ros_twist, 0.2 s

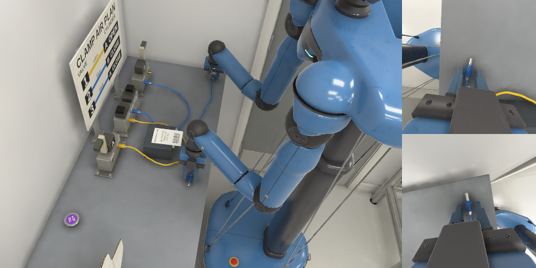R 347 -522 23, 0 -33 -94, -100 1 0, 30. L 355 78 22, 1 20 -98, 100 -3 1, 30. Base. Camera 295 773 1109, 4 -64 -77, -98 -16 8

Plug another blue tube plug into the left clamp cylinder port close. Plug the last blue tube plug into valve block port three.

right_twist: {linear: {x: 0.001, y: -0.008, z: -0.031}, angular: {x: 0.03, y: 0.01, z: 0.01}}
right_gripper: {position: 0.030}
left_twist: {linear: {x: 0.000, y: 0.007, z: -0.035}, angular: {x: 0.01, y: 0.06, z: 0.01}}
left_gripper: {position: 0.030}
cmd_vel: {linear: {x: 0.000, y: 0.000}, angular: {z: 0.00}}
